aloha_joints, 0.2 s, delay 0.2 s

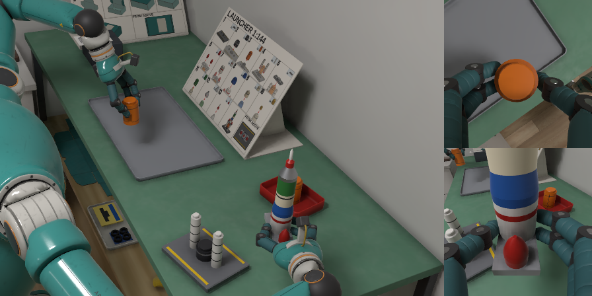R joints 36 75 12 87 141 -74 20, 527 -334 930, 29 93 -25, 96 -30 0, 36, tips 0 -28 145, 12 26 146, -12 25 146. L joints 100 108 -46 140 -74 70 -66, 411 229 928, 32 -25 -91, -63 -78 -1, 34, tips 0 25 145, 12 -26 146, -12 -26 147. Torso joints 330. Base. Camera -54 -1101 1742, 41 73 -55, 89 -45 6
[1.744, 1.877, -0.807, 2.437, -1.293, 1.221, -1.144, 0.27, 0.000, 0.025, 0.145, 0.012, -0.026, 0.146, -0.012, -0.026, 0.147, 0.626, 1.302, 0.217, 1.523, 2.464, -1.299, 0.344, 0.29, 0.000, -0.028, 0.145, 0.012, 0.026, 0.146, -0.012, 0.025, 0.146, 0.330, 0.000, 0.000, 0.000]

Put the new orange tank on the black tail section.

[1.944, 1.449, -0.877, 2.420, -1.427, 1.389, -0.847, 0.16, 0.000, 0.016, 0.143, 0.012, -0.020, 0.145, -0.012, -0.018, 0.145, 0.625, 1.302, 0.218, 1.523, 2.465, -1.299, 0.344, 0.17, 0.000, -0.015, 0.142, 0.012, 0.015, 0.144, -0.012, 0.016, 0.144, 0.331, 0.000, 0.000, 0.000]
